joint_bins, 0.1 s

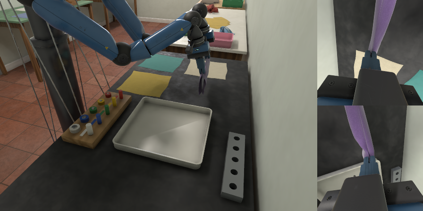R joints -32 42 76 -10 -103 -61, 629 84 173, 30 0 -95, 95 0 30, 2. L joints 6 30 99 2 -111 -95, 628 268 173, 30 0 -95, -95 -1 -30, 2. Torso joints 651. Base. Camera 710 -812 594, -25 78 -58, 95 31 0

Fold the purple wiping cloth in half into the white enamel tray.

128 128 128 128 128 128 0 128 128 128 128 128 128 0 128 128 128 128
